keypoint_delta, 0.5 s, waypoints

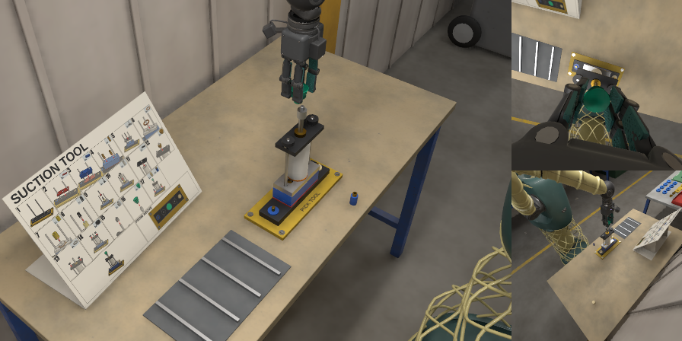R 99 716 1008, 0 100 0, 61 0 80, 38. Base. Camera 1058, 0 69 72, 100 -1 0

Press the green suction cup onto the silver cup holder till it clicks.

R508503495506500509494500493 B500500500
